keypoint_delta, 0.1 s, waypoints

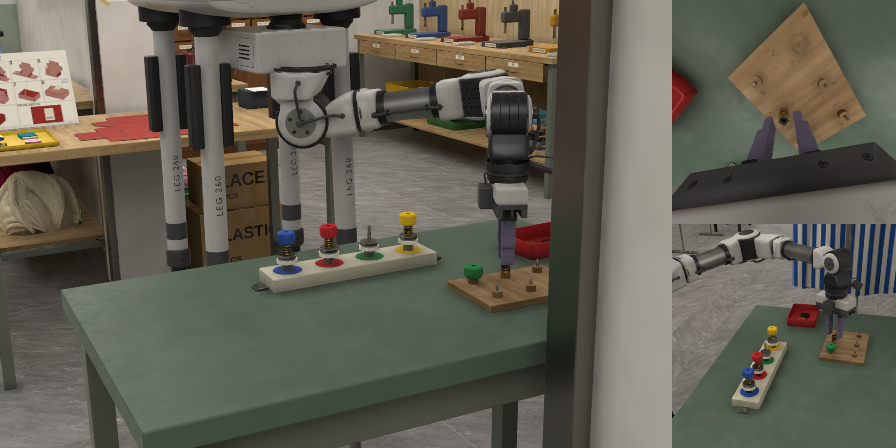R 259 448 1412, 0 100 -1, -4 -1 -100, 27. Base. Camera 500, -1 27 96, 100 3 0

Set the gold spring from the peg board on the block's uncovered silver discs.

R499515500500501501501501501 B500500500
